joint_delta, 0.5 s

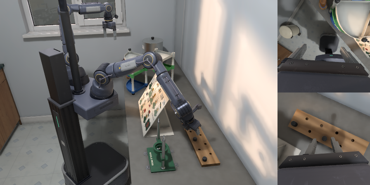R joints 64 50 -36 65 66 59 -110, 241 -759 97, 48 -7 -88, -16 -99 0, 46. L joints -22 13 0 86 -18 89 24, 415 162 444, 0 0 -100, 0 -100 0, 110. Torso joints 583. Base. Camera -700 -1262 936, 61 62 -49, 70 -72 -3

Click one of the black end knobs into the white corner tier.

R503549503475529482489500 B500500500
